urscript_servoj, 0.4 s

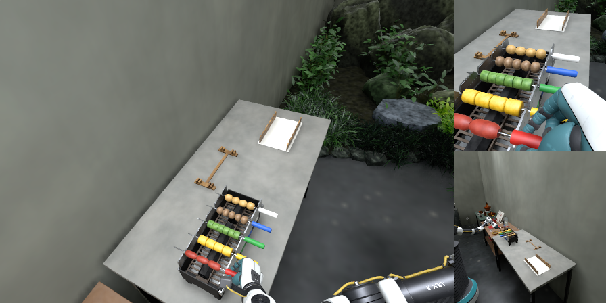R joints 62 25 46 -39 -103 132, 533 -619 200, 30 -53 -79, -88 -48 0, 4, tips 15 32 124, 16 59 126, 7 44 68, -9 40 60, -20 37 56. Torso joints 293. Base. Camera 682 -342 1030, -38 -61 -69, -82 58 -6
servoj([1.0861, 0.4360, 0.8062, -0.6780, -1.8039, 2.3062])
rq_move(243)
set_thumb([0.015, 0.032, 0.124])
set_index([0.016, 0.059, 0.126])
set_middle([0.007, 0.044, 0.068])
set_ring([-0.009, 0.040, 0.060])
set_little([-0.020, 0.037, 0.056])
set_torso([0.293])
set_base([0.000, 0.000, 0.0000])

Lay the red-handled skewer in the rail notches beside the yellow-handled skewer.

servoj([1.0261, 0.4473, 0.8143, -0.6475, -1.7757, 2.3532])
rq_move(255)
set_thumb([0.016, 0.049, 0.118])
set_index([0.019, 0.040, 0.118])
set_middle([0.006, 0.044, 0.068])
set_ring([-0.010, 0.040, 0.060])
set_little([-0.020, 0.038, 0.056])
set_base([0.000, 0.000, 0.0001])
